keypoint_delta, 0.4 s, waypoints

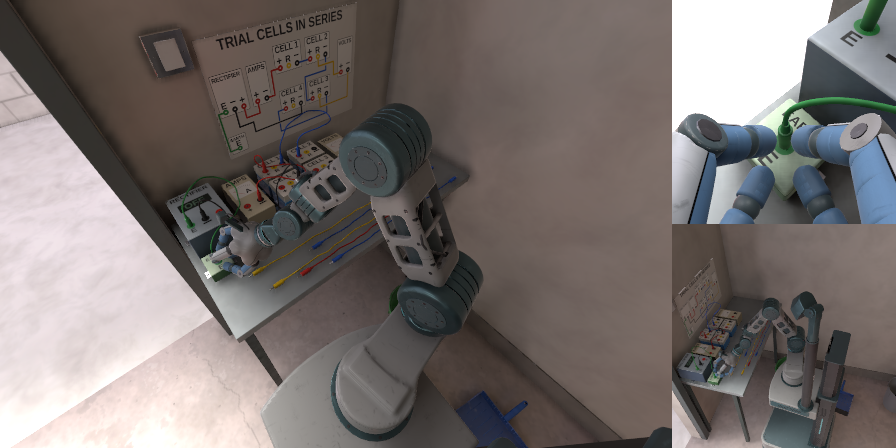R -286 628 418, -77 64 7, 51 53 68, 25, tips 0 -21 157, 21 0 157, 0 23 158, -24 0 158. Base. Head -34 50. Camera 694, 0 77 64, 100 0 0

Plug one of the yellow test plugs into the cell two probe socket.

R533457503523528481504504492t500500500i501500500m500499499r502500499 B500500500
